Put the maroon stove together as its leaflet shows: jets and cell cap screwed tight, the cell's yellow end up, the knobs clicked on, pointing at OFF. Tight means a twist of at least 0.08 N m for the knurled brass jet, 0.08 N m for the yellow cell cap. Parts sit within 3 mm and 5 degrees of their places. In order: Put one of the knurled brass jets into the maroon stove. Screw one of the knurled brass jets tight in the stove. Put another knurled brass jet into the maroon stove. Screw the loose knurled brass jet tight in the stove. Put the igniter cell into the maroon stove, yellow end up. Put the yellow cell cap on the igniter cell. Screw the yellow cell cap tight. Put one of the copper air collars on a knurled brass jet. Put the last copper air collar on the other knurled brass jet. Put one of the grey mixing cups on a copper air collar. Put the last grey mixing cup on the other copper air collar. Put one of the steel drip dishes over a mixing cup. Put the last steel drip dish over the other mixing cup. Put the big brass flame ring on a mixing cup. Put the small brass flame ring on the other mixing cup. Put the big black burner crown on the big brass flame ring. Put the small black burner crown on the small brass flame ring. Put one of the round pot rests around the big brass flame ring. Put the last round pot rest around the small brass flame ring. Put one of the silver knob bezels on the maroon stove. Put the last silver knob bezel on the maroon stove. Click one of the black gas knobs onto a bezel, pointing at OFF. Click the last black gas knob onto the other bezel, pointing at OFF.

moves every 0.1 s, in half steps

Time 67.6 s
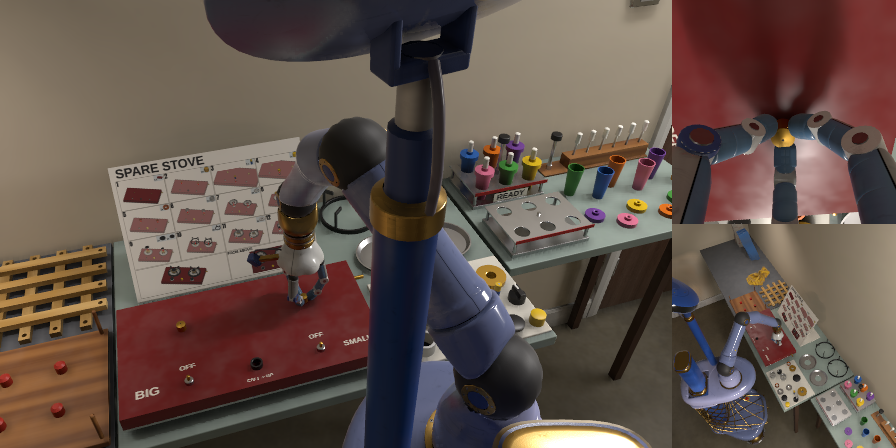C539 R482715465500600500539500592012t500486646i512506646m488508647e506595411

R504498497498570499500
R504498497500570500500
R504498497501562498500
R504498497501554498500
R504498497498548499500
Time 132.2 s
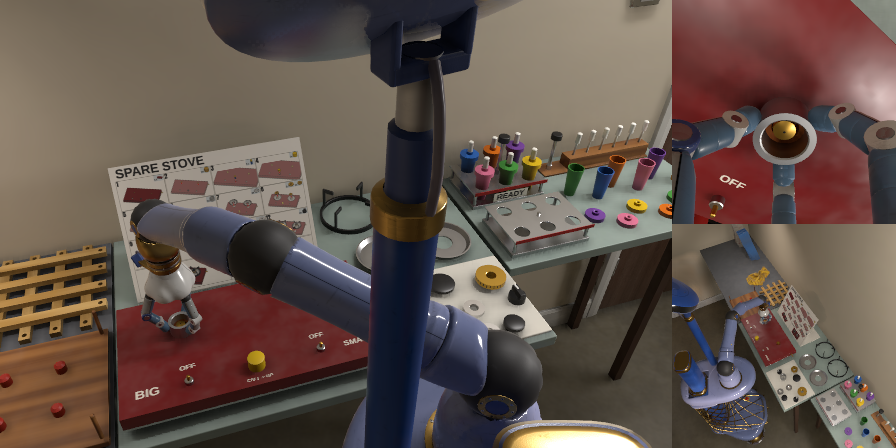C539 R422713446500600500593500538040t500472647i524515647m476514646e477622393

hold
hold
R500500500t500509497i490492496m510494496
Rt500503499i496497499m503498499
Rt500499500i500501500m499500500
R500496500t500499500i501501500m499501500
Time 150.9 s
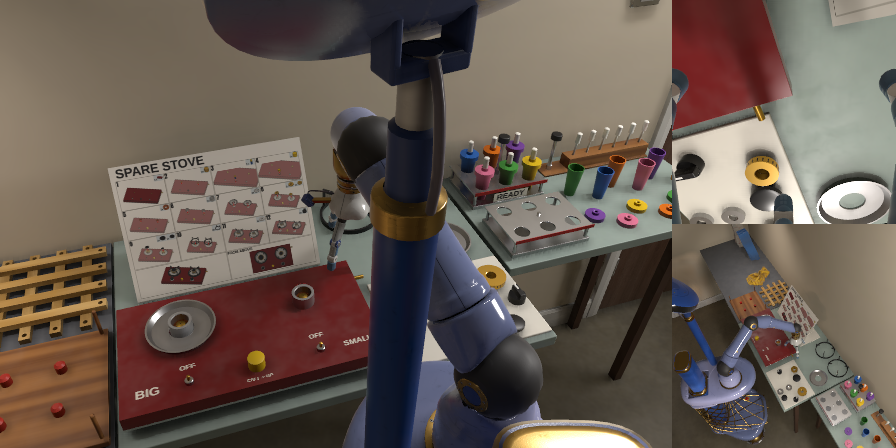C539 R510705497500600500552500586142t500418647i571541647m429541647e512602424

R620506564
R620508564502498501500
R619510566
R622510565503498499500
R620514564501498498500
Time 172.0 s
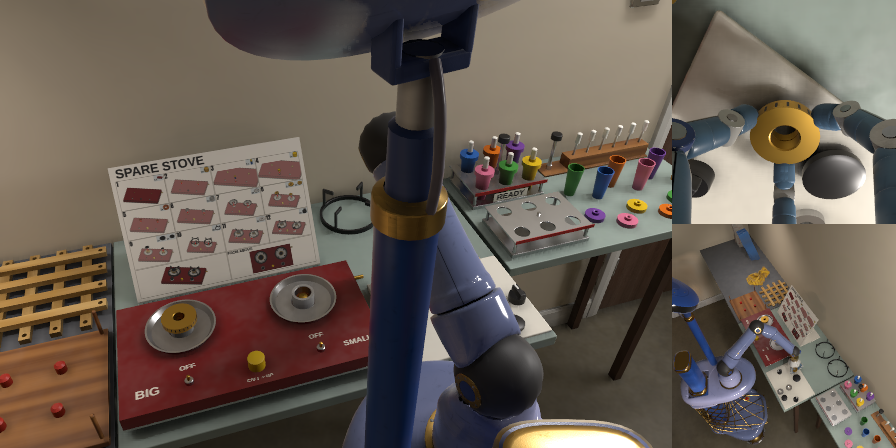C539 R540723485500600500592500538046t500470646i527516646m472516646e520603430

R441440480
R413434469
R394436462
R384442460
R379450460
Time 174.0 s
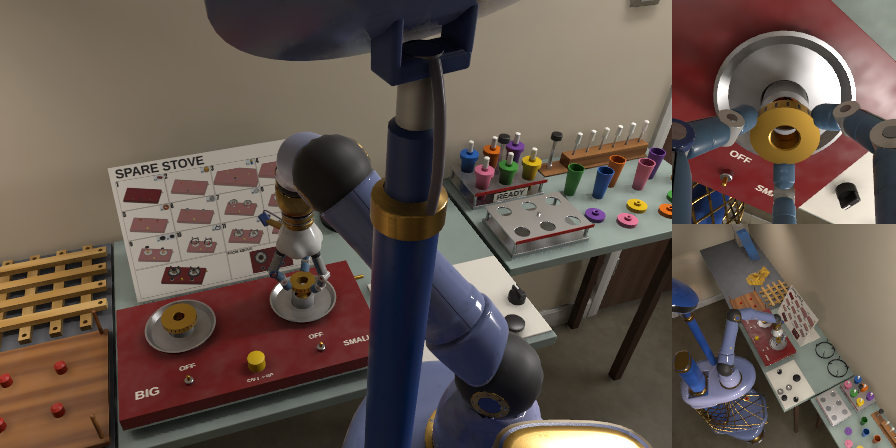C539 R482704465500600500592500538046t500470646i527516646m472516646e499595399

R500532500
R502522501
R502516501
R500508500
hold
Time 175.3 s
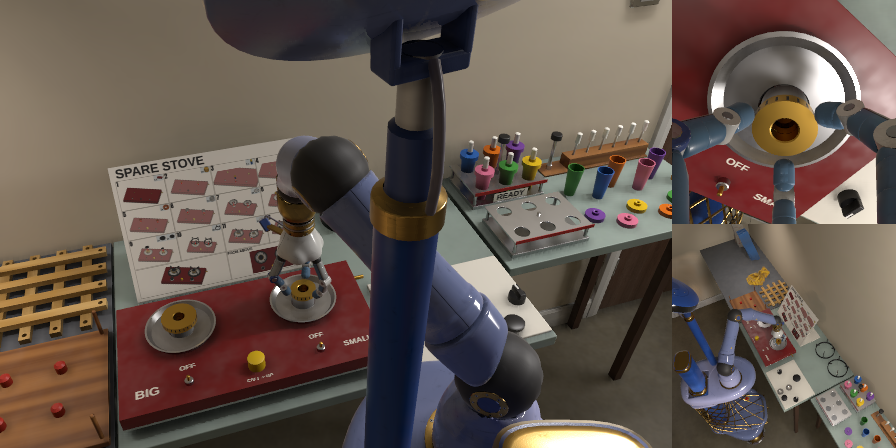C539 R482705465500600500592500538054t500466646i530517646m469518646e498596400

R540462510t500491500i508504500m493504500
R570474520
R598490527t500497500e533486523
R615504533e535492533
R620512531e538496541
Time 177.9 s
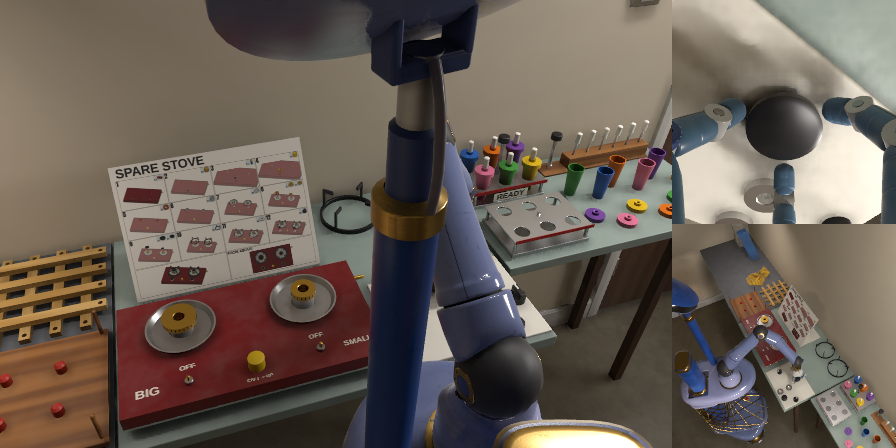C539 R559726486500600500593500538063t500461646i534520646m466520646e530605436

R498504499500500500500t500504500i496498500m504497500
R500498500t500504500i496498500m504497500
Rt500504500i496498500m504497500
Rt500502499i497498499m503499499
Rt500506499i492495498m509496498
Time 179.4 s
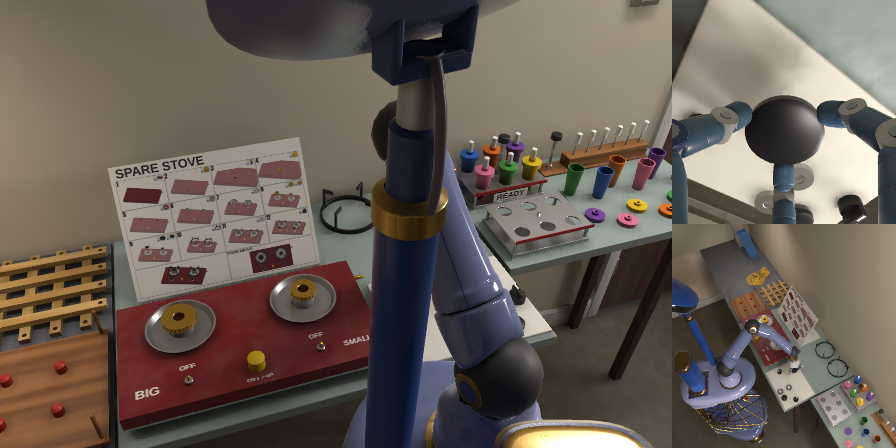C539 R547712483500600501593500538054t500465646i531518646m470517646e523595423

R377460465
R375468464e445484438
R373472464
R372476465
R374478466
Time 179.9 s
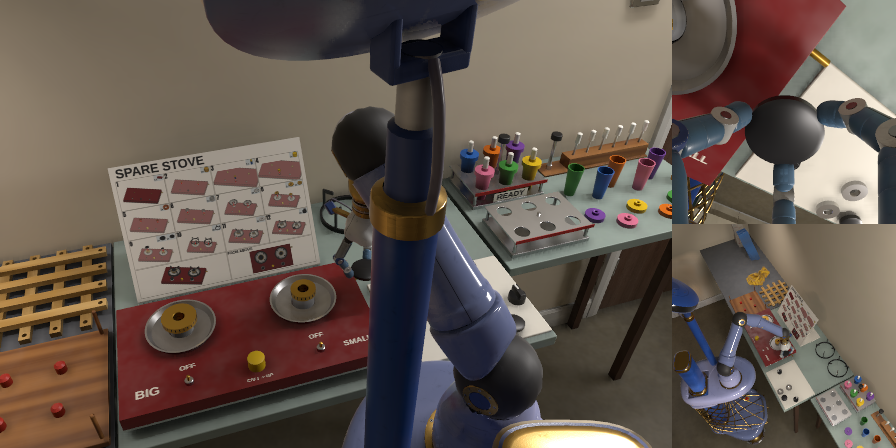C539 R511702473500600501593500538054t500465646i531518646m470517646e510590407

R372482465
R373484464
R373484464
R373484464e454522462
R371488463e452528466
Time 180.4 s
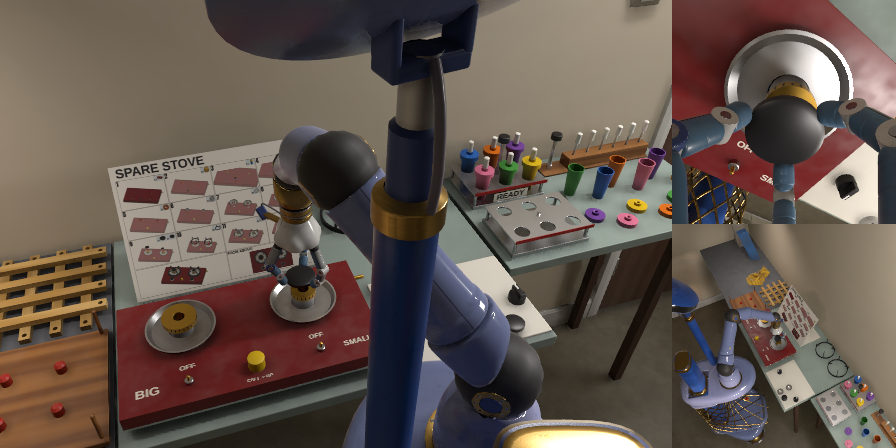C539 R478698463500600501593500538054t500465646i531518646m470517646e499593396

R371488465500500500500
R372490465
R373490464
R373492464
R375492464
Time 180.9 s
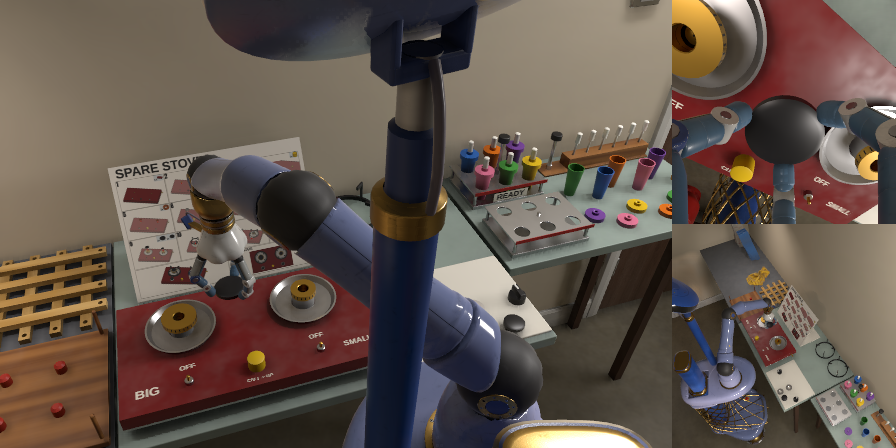C539 R444695453501600500593499538054t500465646i531518646m470517646e487603390

R389494469
R407496473
R434498484
R460498492
R482498496
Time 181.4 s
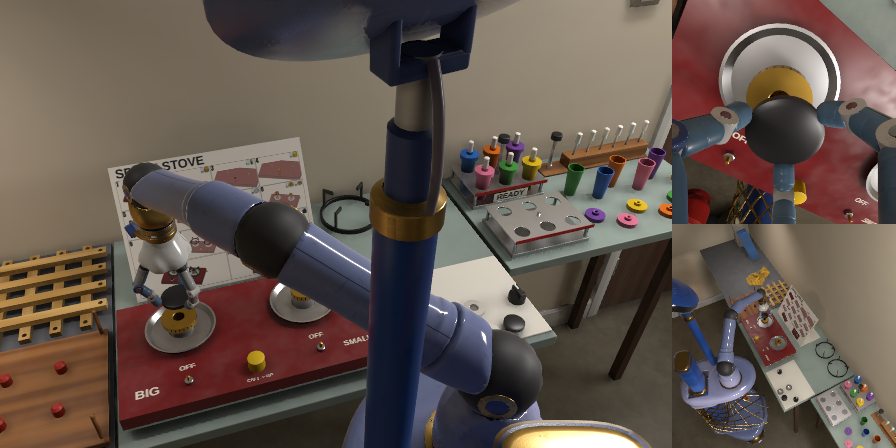C539 R422695446501600500592499538054t500465646i531518646m470517646e480614392

hold
hold
hold
R502508501
R500518500
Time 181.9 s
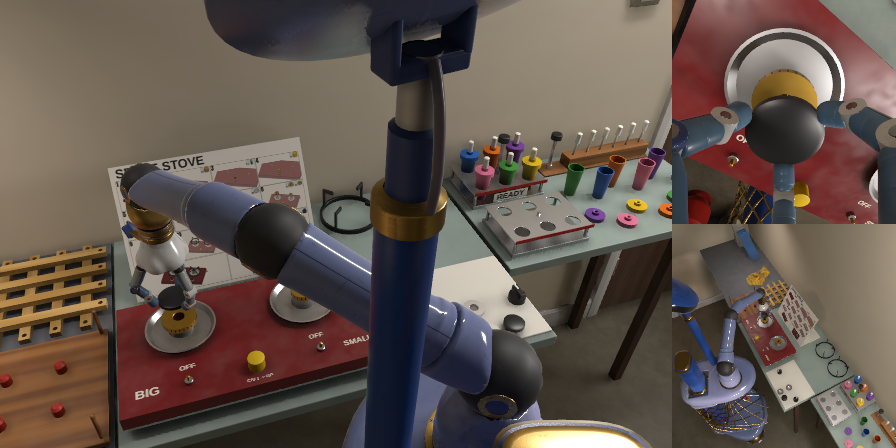C539 R422695446500600500592500538054t500465646i531518646m470517646e480615392

R500532500
R500540500
R502538501
R502530501
R501520498i487492496m514494496
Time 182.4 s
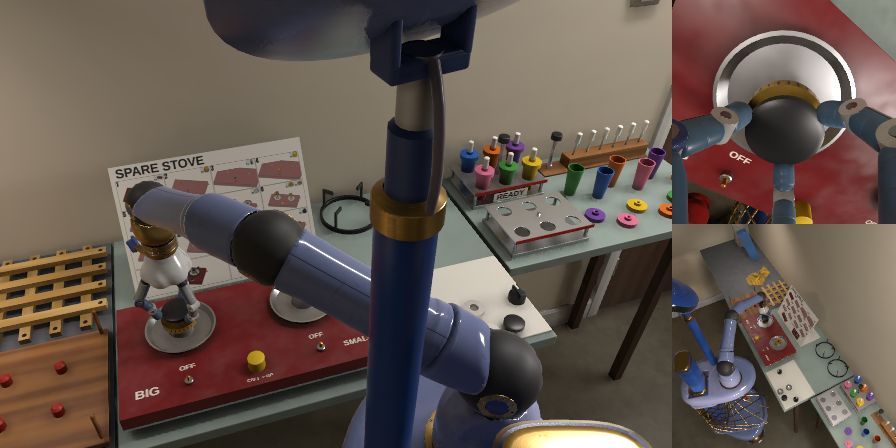C539 R422704446500600500592500538054t500465646i531518646m470517646e479618392

R501514498
hold
R500502500
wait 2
Rt500508498i489495497m510494497
Rt500503499i496498499m503498499
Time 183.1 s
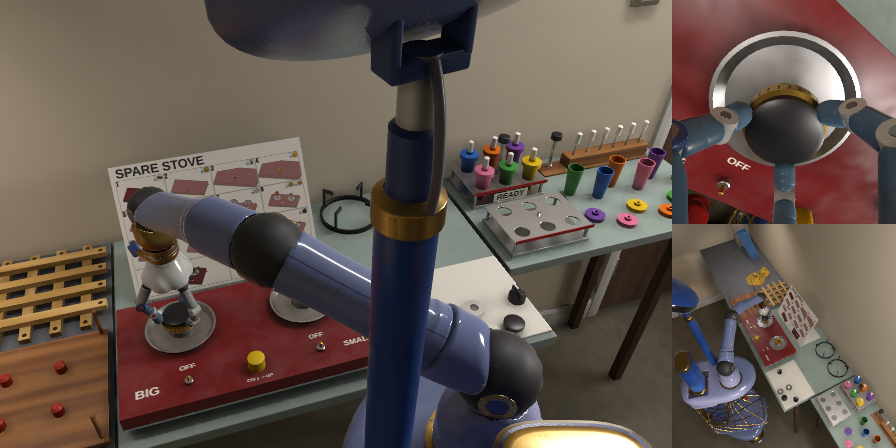C539 R422706446500600500592500538054t500465646i531517646m470518646e478619392

Rt500499500i501500500m499500500
R502496501t500499500i501500500m499501500e497502496
R502484501t500498500i502501500m499501500e496500494
R504474500t500498500i502501500m498501500e504488495
R527468500500498500500t500494500i505503500m495503500e515466492
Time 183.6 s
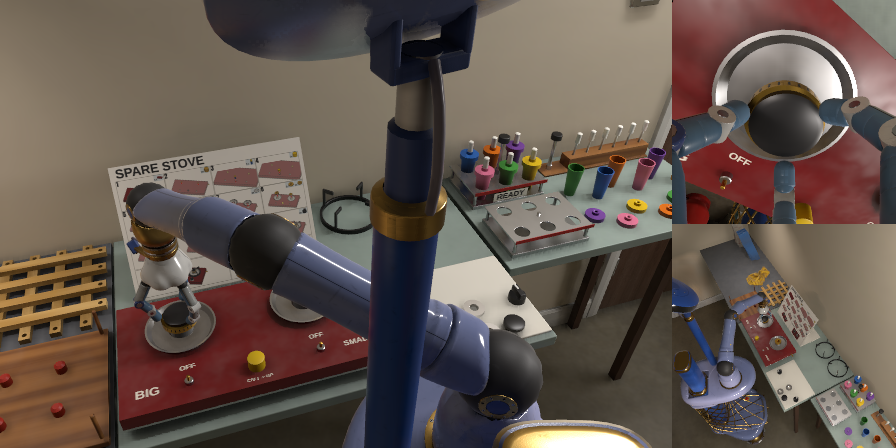C539 R422703446500600500592500538059t500462646i534519646m468519646e478618391

R558468504500494500500m495503500e525446485
R590474506498490499500t500496500m496502500
R615486506498486499500t500503500i497499500m503498500
R628496506500484500500i496498500
R632500506501484498500t500504500i496498500
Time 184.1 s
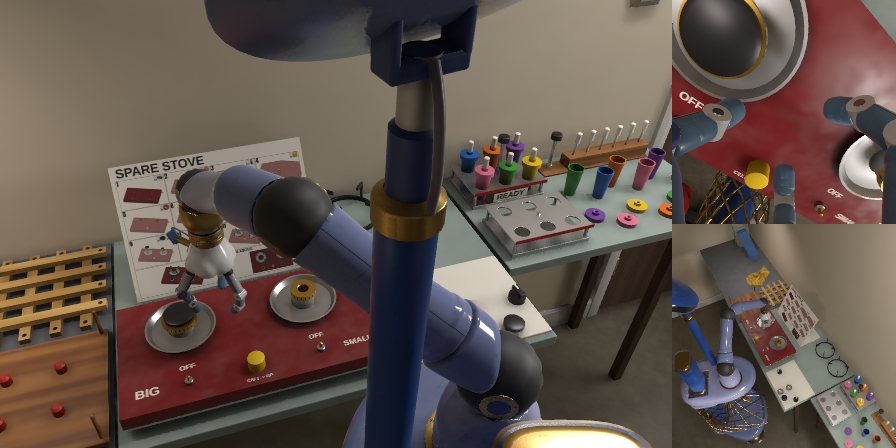C539 R445698448499600500588501547064t500460646i535520646m466520646e489600388

R634504507499484497500t500504500i496498500m503498500
R632508508499484497500t500502500e550452506
R634510507499486497500t500505499i493496498m507496498e549458508
R634510507499486497500t500501500i499500500m501500500e553464514
R634512507500484500500t500504499i495497499m505497499e555468520
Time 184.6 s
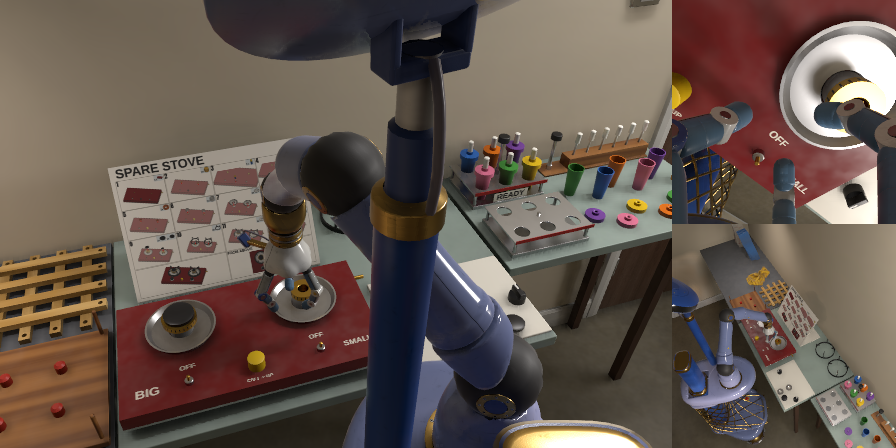C539 R480700450499600500581501558051t500465646i529516645m472517645e503587390

R632512508500484500500t500499501i502501501m498501501e554472521
R632512506499486497500
R632514506499486497500
R632516508501484498500
R632516508501484498500
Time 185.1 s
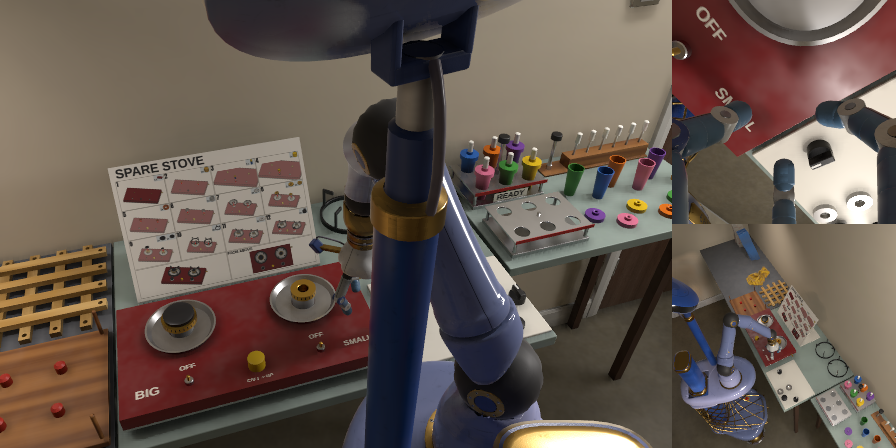C539 R515704452499600500572500569054t500464647i531517646m470517646e518581397

R632516506501486498500
R632516506500486500500
R630516507500484500500
R630518507501484498500
R630518507501486498500
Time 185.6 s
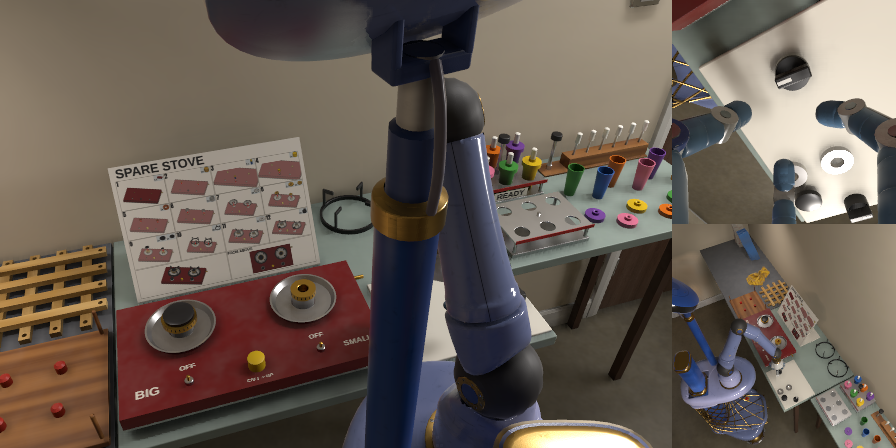C539 R549708454499600500562500578054t500464647i531517646m470517646e533580408

R631518505501486498500
R630518507501484498500
R628518506501486498500e560524546
R615518506501488498500e556524540
R593514505501490498500
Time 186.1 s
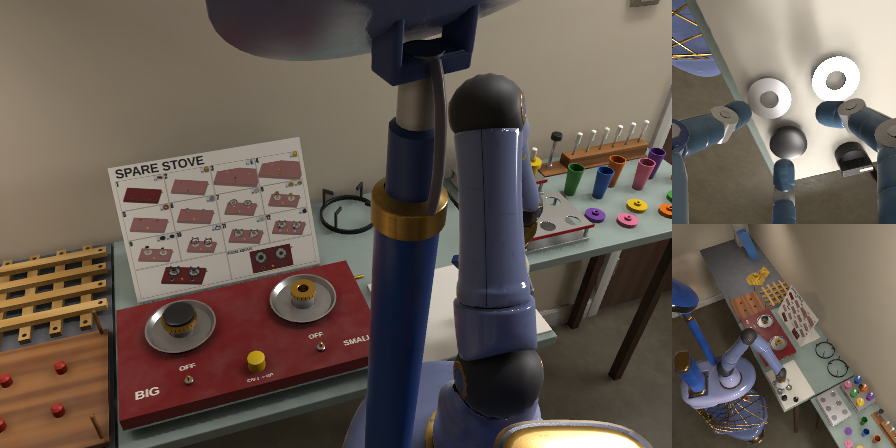C539 R582713456499600500552500585054t500464647i531517646m470517646e550585420

R565510503501492498500
R541506502501494498500
R520502501
hold
hold
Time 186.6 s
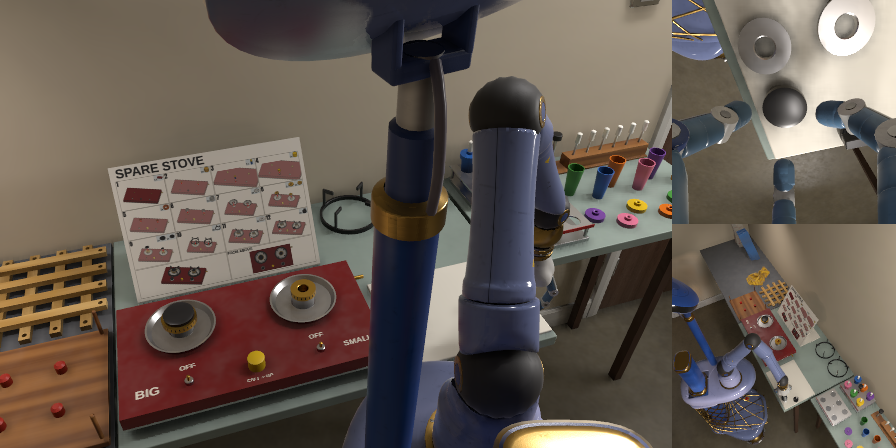C539 R593715456500600500548500588054t500464647i531517646m470517646e556588422

hold
hold
R499512502
R501526503
R501540503
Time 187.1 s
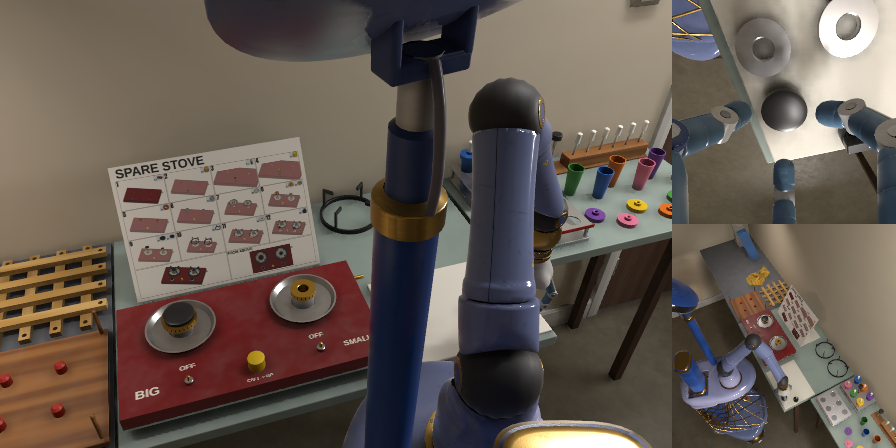C539 R593718457500600500548500588054t500464647i531517646m470517646e556589424

R500546500t500503500i498499500m502499500
R500538500t500505500i496498500m504498500
R500524500500500500500t500505500
R500512500t500505500i496498500m504498500
Rt500505500i496498500m504498500
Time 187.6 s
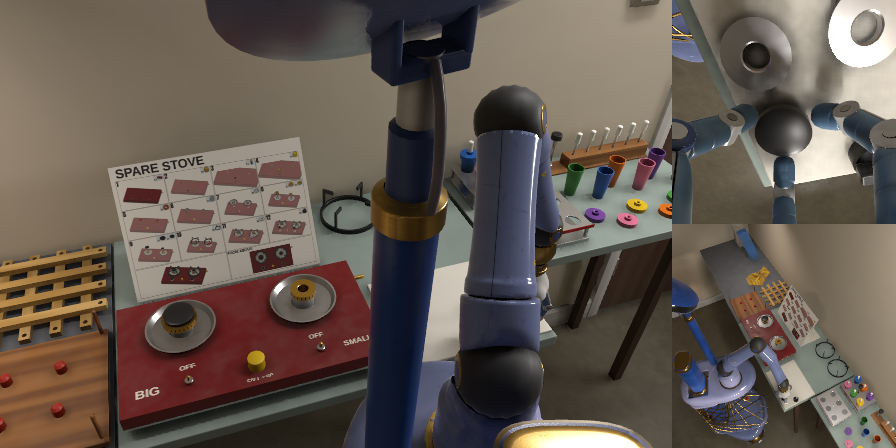C539 R593726457500600500548500588045t500470647i527515646m474515646e560594429

Rt500505500i496498500m504498500
Rt500501500i496498500m504498500
Rt500503499i497498499m503498499
Rt500507497i492495496m509494496
Rt500512495i487492494m513492494
Rm513492494
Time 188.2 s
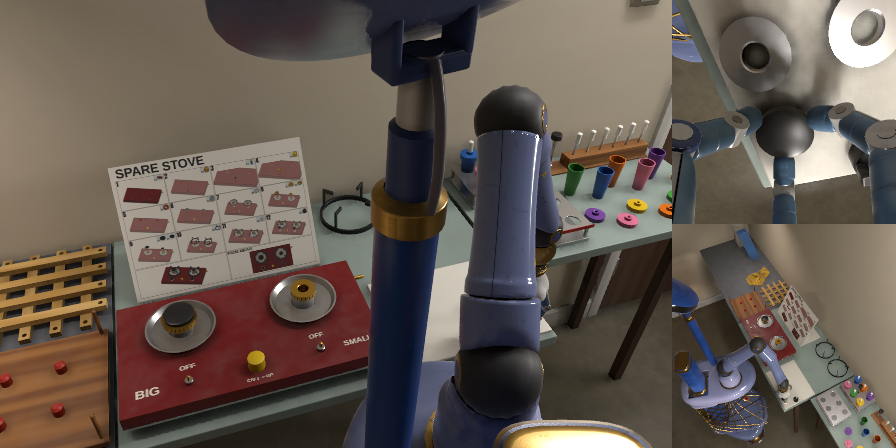C539 R593726457500600500548500588039t500474646i524514646m476514646e560594429

R498496499i487493495
R494486499
R484474501
R456462503
R426452507
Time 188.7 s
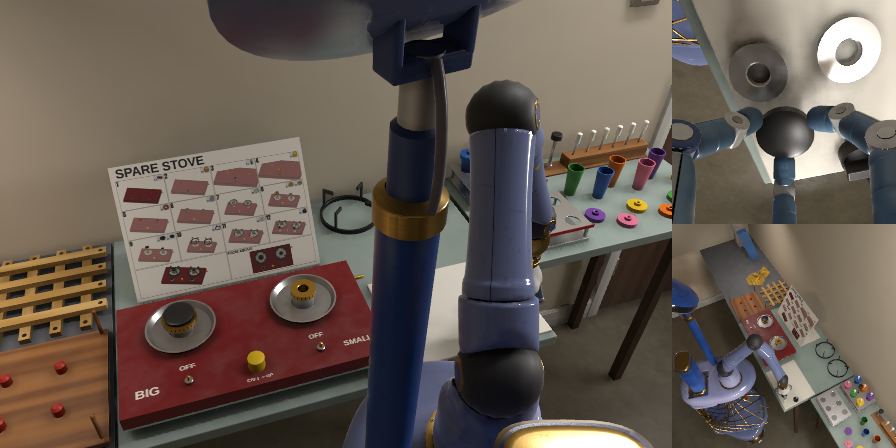C539 R588721457500600500548500588038t500474646i524514646m476514646e555590426

R396450508
R378454510
R370458513e418478454
R366462511497500501500
R363466512
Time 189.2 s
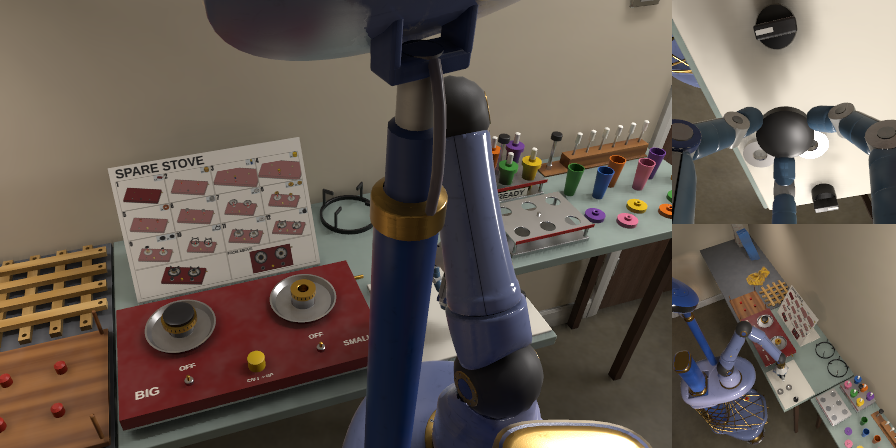C539 R557709460500600500548500588038t500474646i524514646m476514646e535583413

R365468513
R365470513
R363472512
R362474509
R363474512e445514476
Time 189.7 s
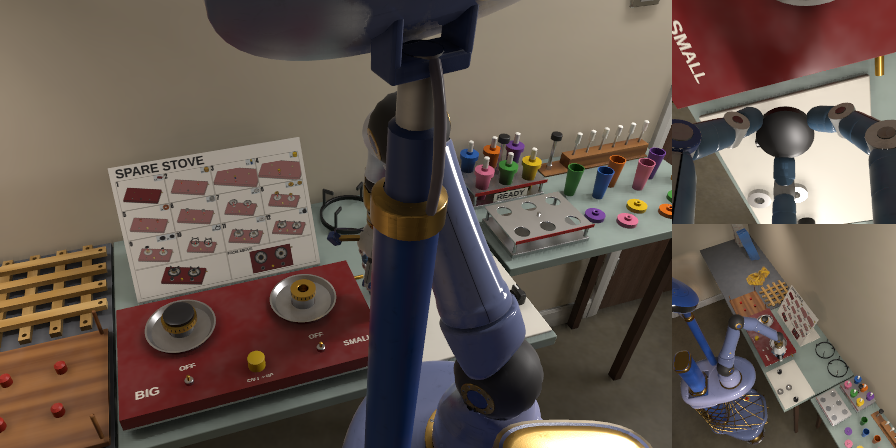C539 R517701463500600500548500588038t500474646i524514646m476514646e521582404

R363476512500500500500
R366478511
R378480510
R396484508
R426488507
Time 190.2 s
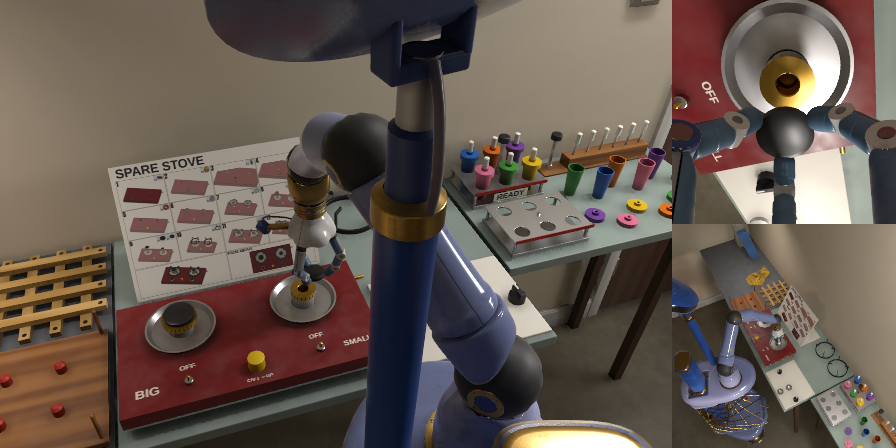C539 R486696465501600500548500588038t500474646i524514646m476514646e508588400

R455494505
R481496502
R495498502
R500498500
hold
R500502500
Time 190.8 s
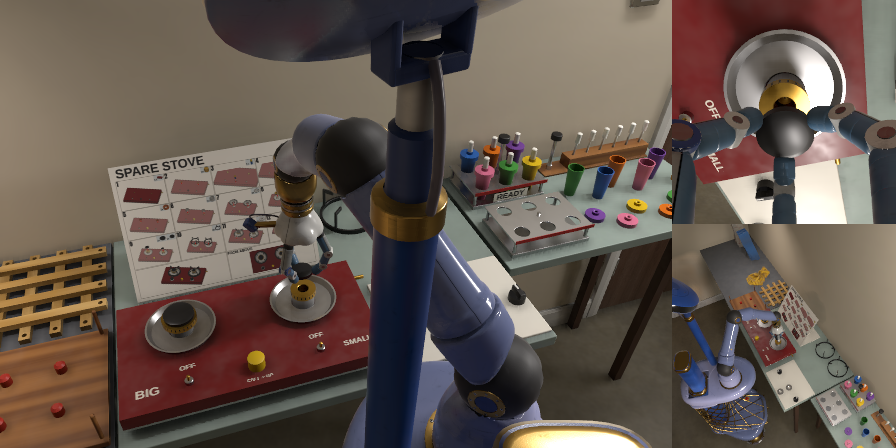C539 R482695465500600500548500588038t500474646i524514646m476514646e506589400

R500514500
R501526498
R501538498
R501542498
R501534498
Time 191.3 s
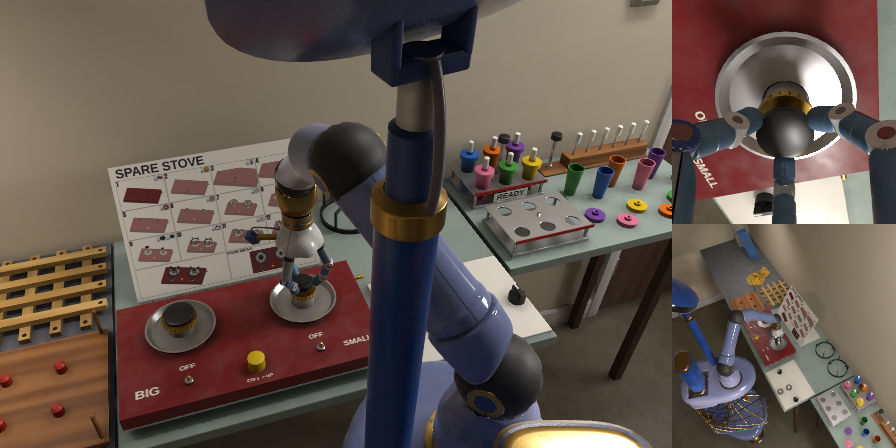C539 R482704465500600500548500588038t500474646i524514646m476514646e504592402

R502522501
hold
hold
hold
R500502500t500506498i493496497m507496497
Rt500501500i499500500m501499500
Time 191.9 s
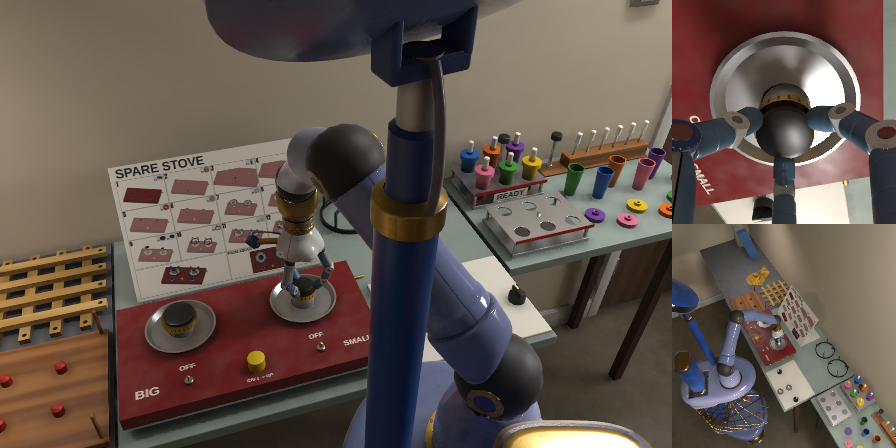C539 R482706465500600500548500588039t500473646i524514646m476514646e503593403

R500500500t500499500i501500500m499500500
R500496500t500499500i501501500m499501500
R506488501t500498499i501501499m498501500
R518476504t500498500i502501500m498501500
R545466513t500491500i507504500m493504500
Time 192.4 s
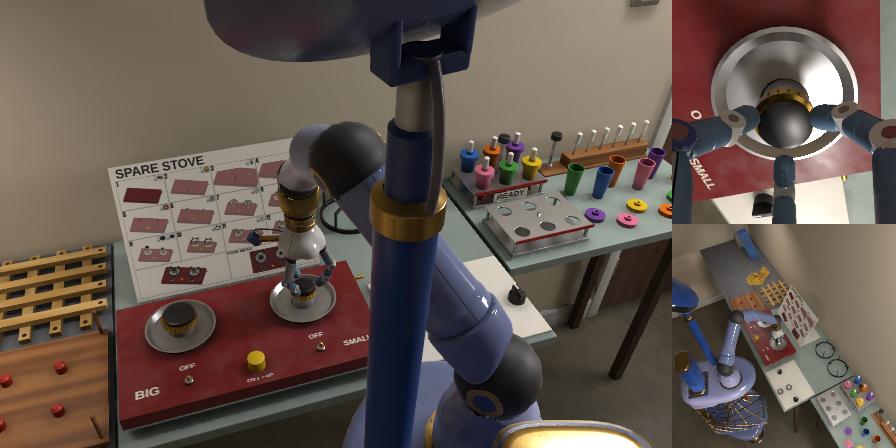C539 R483703465500600500548500588044t500471646i526515646m474515646e504592403

R572464521t500486501i512507501m488507501e533476500
R589470527t500483500i515509501m485509501
R589478527500500500500t500482500i516510500m483509500
R570488520t500482500i516510500m483509500
R545494513t500482500i517510500m483509500
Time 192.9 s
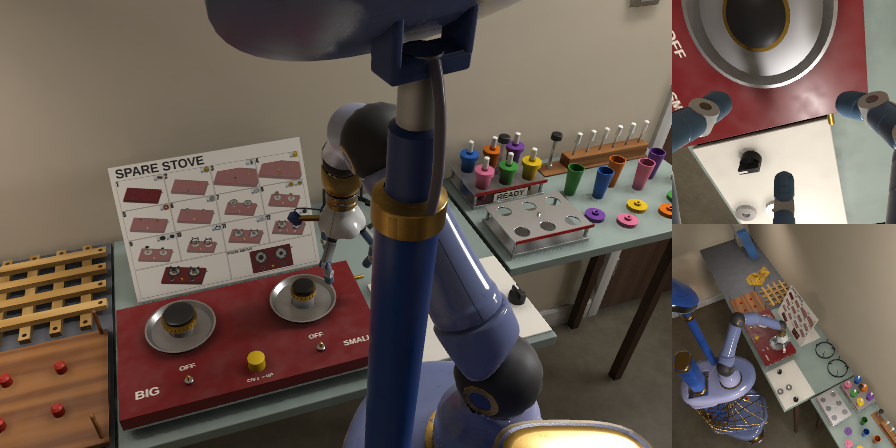C539 R503697472499600500548500588091t500446647i546527647m454527647e514587405

R522496506t500484500i517509500m484510500
Rt500484500i516509500m484509500
Rt500485500i514508499m485509499
Rt500491500
Rt500495500
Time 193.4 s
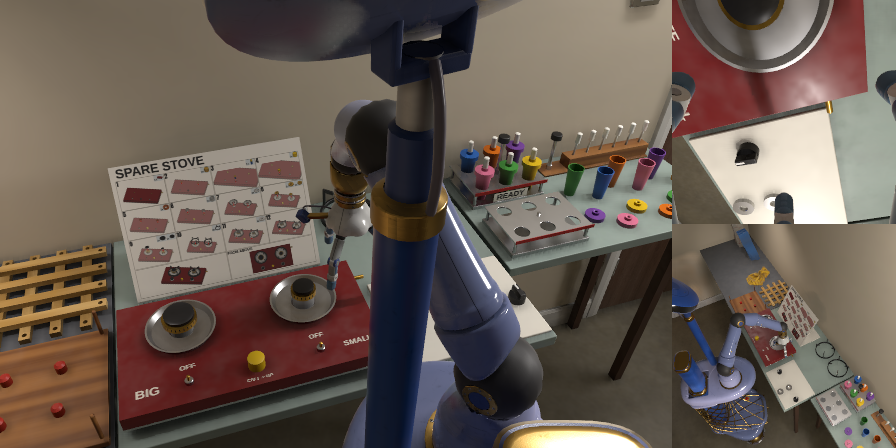C539 R506696472500600500548500588142t500421647i570540646m430541646e515587406

Rt500495499 B505498500
R500500500t500497500 B512494500
Rt500499500 B521490500
B529487500
B535484500
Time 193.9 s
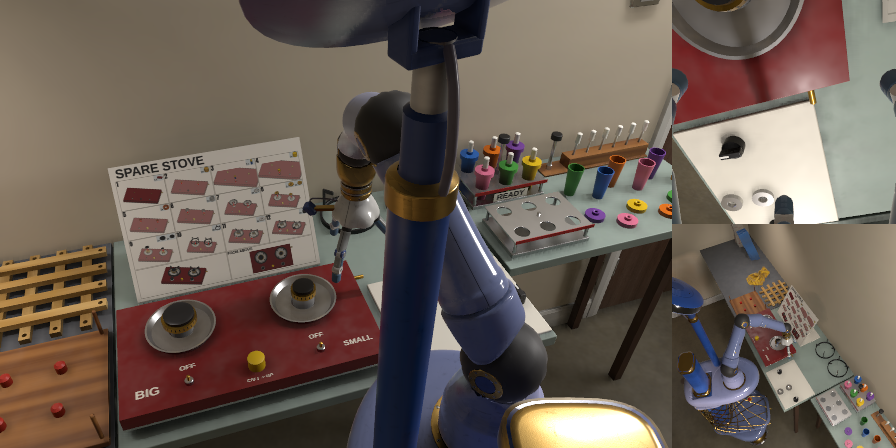C539 R510696480500600500548500588142t500418647i571541646m428541646e519587414

B539482500
B542481500
B542481499
B540481499
B536483500
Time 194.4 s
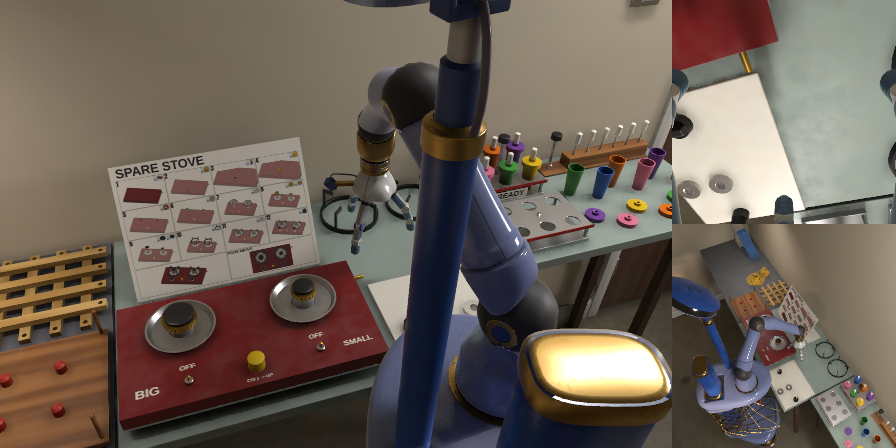C539 R520696501500600500548500588142t500418647i571541646m428541646e529587434

B530486500
B522490500
B513494500
hold
hold
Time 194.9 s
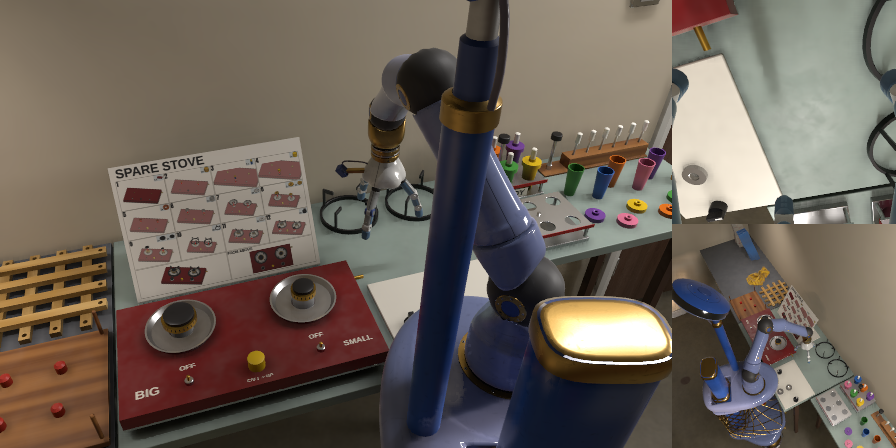C539 R525696511500600500548500588142t500418647i571541646m428541646e534587444

hold
hold
hold
Rt500497498i503502499m498501499
Rt500488493i511506494m490506494
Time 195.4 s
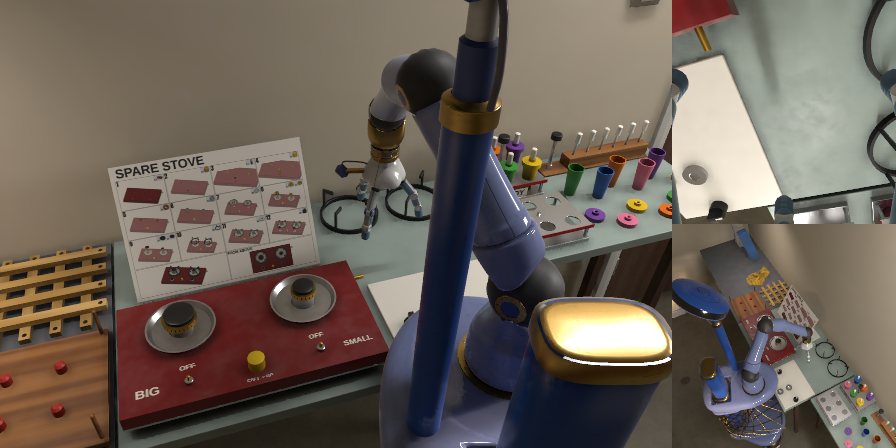C539 R525696511500600500548500588142t500418646i572541646m428541646e534587444

Rt500479486i518511488m482511488
Rt500477483i520512484m479512484
Rt500483486i515509487
Rt500493493
Rt500498498m496502497
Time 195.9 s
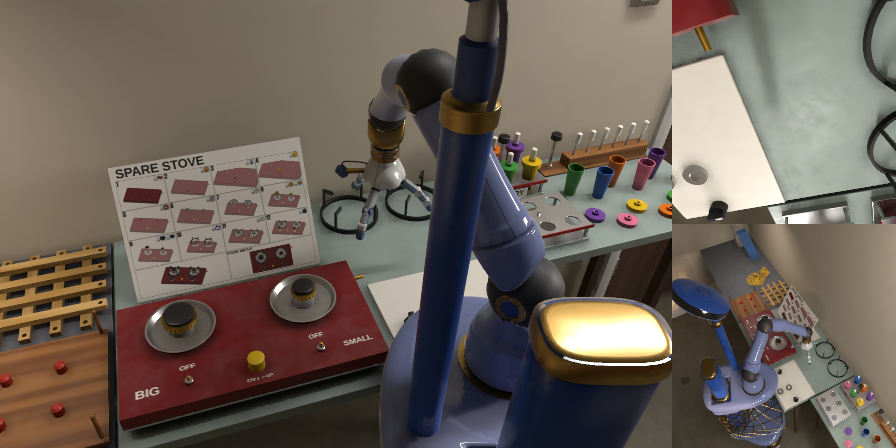C539 R525696511500600500548500588142t500391627i594555630m406554630e534587444

hold
Rt500501501i498499501m502499501
R500502509500504500500t500507506i493495505m509495506
R498504523500512500500t500512510i489493509m511494508
R498510550500522500500t500511509i490494508m511494508
R500516575500534500500i496498502m505497504
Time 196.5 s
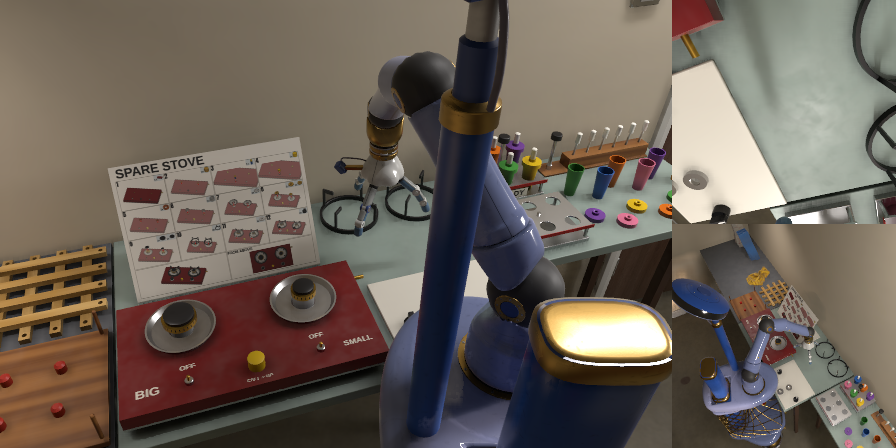C539 R525697516500600500555500583142t500401636i585549637m415550636e532590448

R492524600500544500500t500506504i497498502m503498502
R482528618500552500500t500501501i497498502m502498502
R464534622502556501500t500503501i492496505m507496504
R449538615503558499500t500502501i499499501m502499502
R443540597504550500500t500504502i497498501m504498502
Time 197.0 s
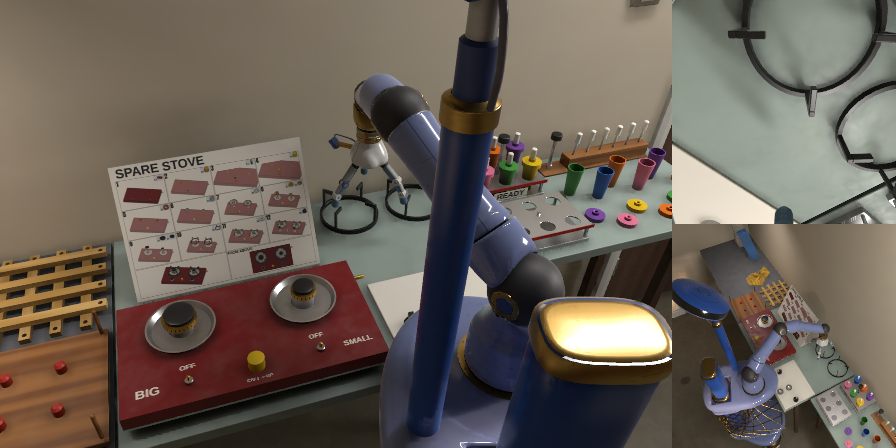C539 R517705544501600499587500550142t500407639i578545641m421546641e526615468

R441540576504540502500t500499500i503501499m499501499
R456534550504526502500t500499500m499501499
R474528527504514502500t500499500i502502499
R488516512504506502500
hold
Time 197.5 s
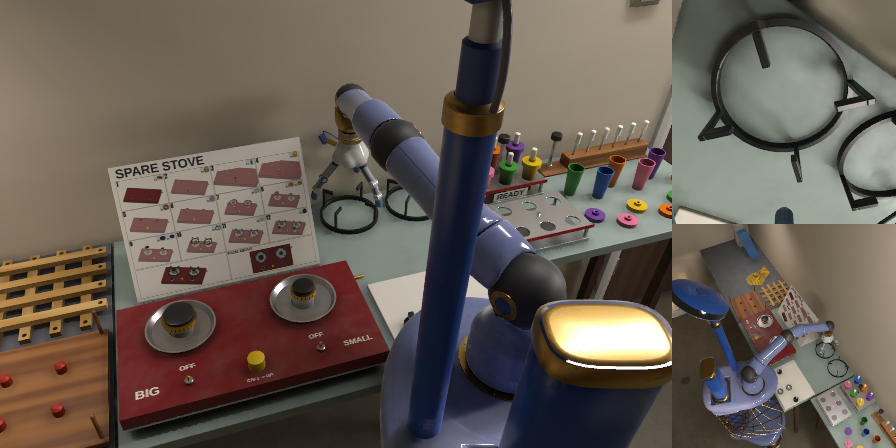C539 R508712555499600502595500530142t500407640i577546641m420546640e527632477

Ri504500498
R496504503i506500497
Ri508500497
R497504501488502497500i509500496
R496508498485502495500i510500496
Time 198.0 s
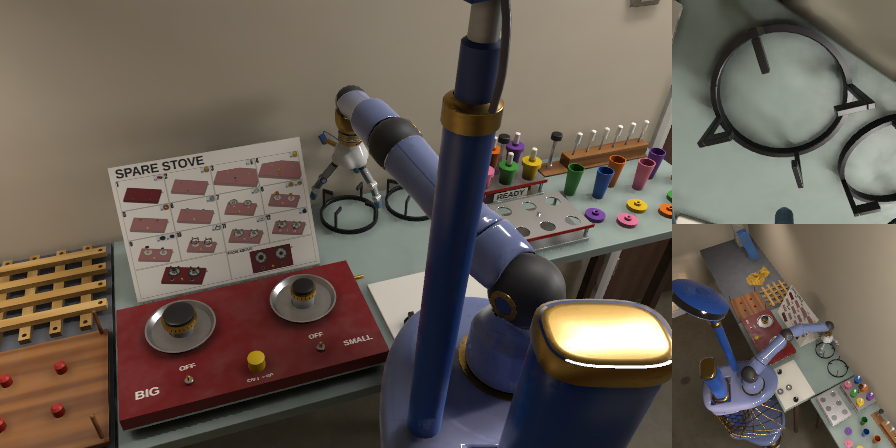C539 R508713555498600503596500530142t500407640i576547642m420547640e526631476

R498522499i510500495
R497542501i510500495
R498560499i512499494
R505574494i516501493
R506514505495502496500t500504503i520500493m503498503 B500500500
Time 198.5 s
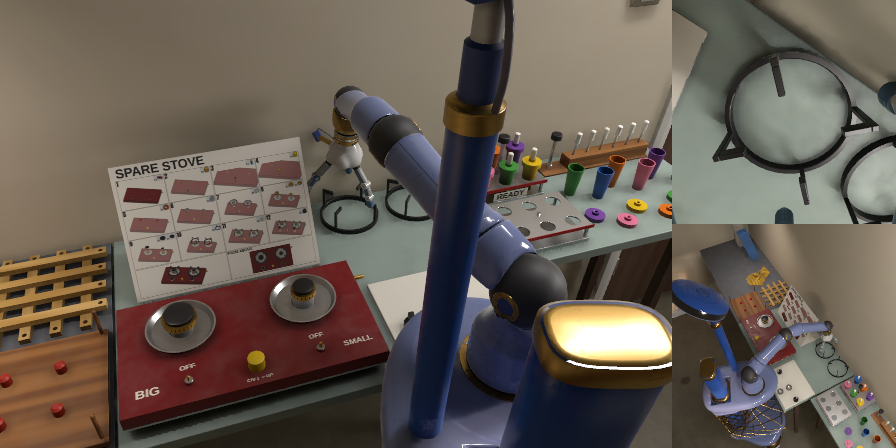C539 R502711556491599510594505534142t500407640i562546646m420547640e526629475

R502510505499502497500i524501491
Ri531502488
Ri527503487
R497498505495494496500t500501500i529503487
Ri530503485
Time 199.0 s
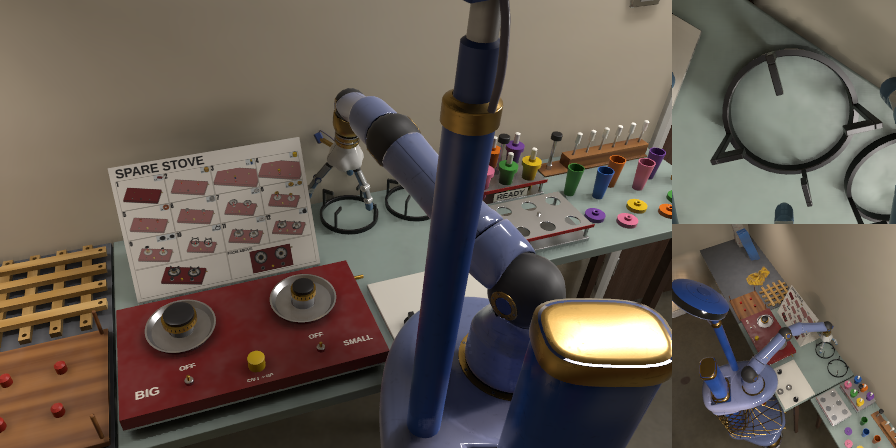C539 R503713556493599509595505531142t500411643i567545647m423545643e525628474

Ri531503483
Ri532503482
Ri533504480
R496498509i534504479
Ri535504478
Ri536504478
Ri536505477
Ri537505476
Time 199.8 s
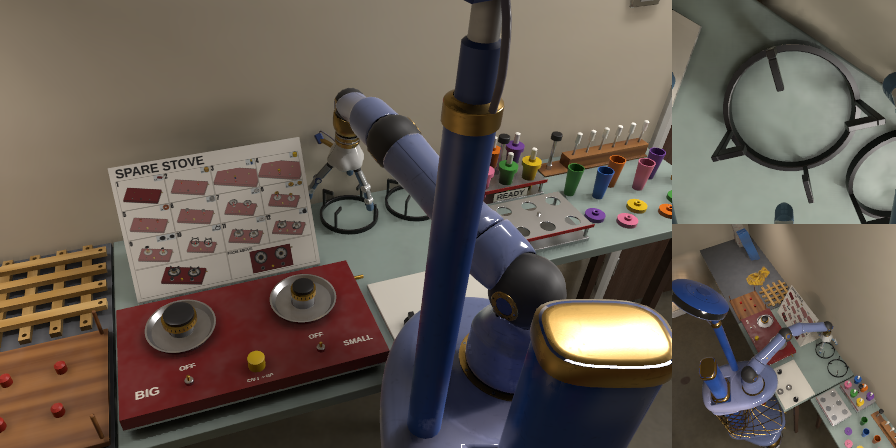C539 R504713555493600507595504530142t500411643i571543646m423545643e526629475

Ri537505474
R497498512t500503502i524502487m503498502
R503494504497492496500i520501490
R511490492493492492500
R522484477489490490500i520502490
R531480468489484490500t500498499i519505489m499501499
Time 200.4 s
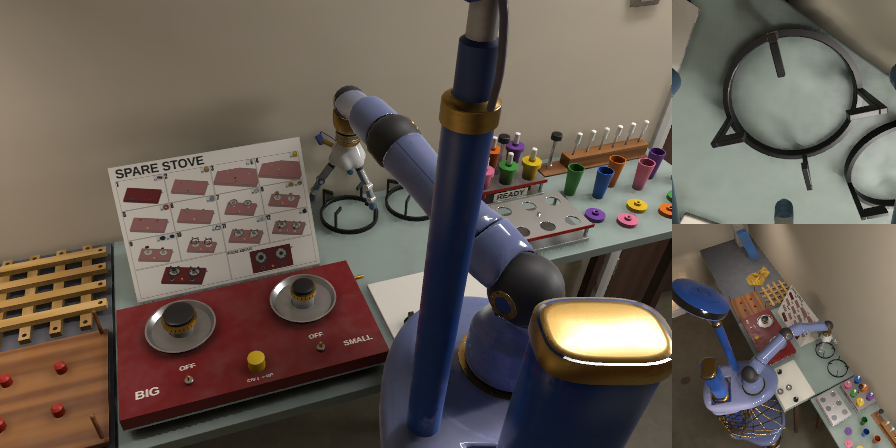C539 R506712553497600502595502532142t500414645i581541642m425543644e526628475

R537484469493464492500t500493495i517507486m494503495
R539490474496444494500i503505495
R535494483499428497500i491502504
R527498495500420500500i487500508
R514500507500414500500i490499506m499501500
